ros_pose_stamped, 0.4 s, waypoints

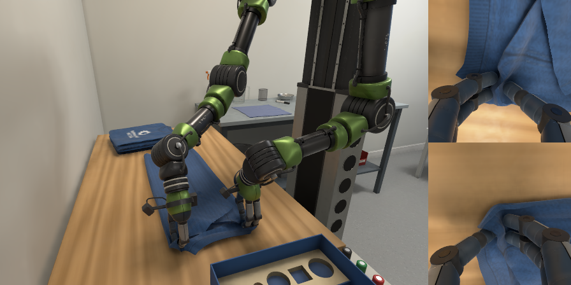R 525 150 820, 0 -4 -100, -3 -100 4, 6, tips 0 -10 146, 12 13 147, -12 13 147. L 328 151 820, 0 -1 -100, -4 -100 1, 8, tips 0 13 146, 12 -11 147, -12 -15 147. Base. Camera 654 651 1284, -39 -85 -35, -91 41 0
right_pose: {position: {x: 0.5255, y: 0.1501, z: 0.8201}, orientation: {x: 1.000, y: -0.016, z: 0.002, w: 0.022}}
right_gripper: {position: 0.0064}
right_thumb: {thumb_x: 0.0000, thumb_y: -0.0104, thumb_z: 0.1458}
right_index: {index_x: 0.0115, index_y: 0.0129, index_z: 0.1473}
right_middle: {middle_x: -0.0115, middle_y: 0.0132, middle_z: 0.1470}
left_pose: {position: {x: 0.3279, y: 0.1508, z: 0.8196}, orientation: {x: 1.000, y: -0.018, z: -0.001, w: 0.006}}
left_gripper: {position: 0.0083}
left_thumb: {thumb_x: 0.0000, thumb_y: 0.0127, thumb_z: 0.1460}
left_index: {index_x: 0.0115, index_y: -0.0110, index_z: 0.1472}
left_middle: {middle_x: -0.0115, middle_y: -0.0145, middle_z: 0.1470}
base: {forward: 0.0000, left: 0.0000, turn_left: 0.000}

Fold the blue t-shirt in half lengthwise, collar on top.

right_pose: {position: {x: 0.5243, y: 0.1442, z: 0.8169}, orientation: {x: 1.000, y: -0.016, z: 0.000, w: 0.022}}
right_gripper: {position: 0.0000}
right_thumb: {thumb_x: 0.0000, thumb_y: -0.0090, thumb_z: 0.1452}
right_index: {index_x: 0.0115, index_y: 0.0032, index_z: 0.1469}
right_middle: {middle_x: -0.0115, middle_y: 0.0050, middle_z: 0.1462}
left_pose: {position: {x: 0.3273, y: 0.1460, z: 0.8173}, orientation: {x: 1.000, y: -0.018, z: -0.002, w: 0.005}}
left_gripper: {position: 0.0000}
left_thumb: {thumb_x: 0.0000, thumb_y: 0.0117, thumb_z: 0.1451}
left_index: {index_x: 0.0115, index_y: -0.0033, index_z: 0.1463}
left_middle: {middle_x: -0.0115, middle_y: -0.0071, middle_z: 0.1462}
base: {forward: 0.0000, left: -0.0001, turn_left: 0.000}
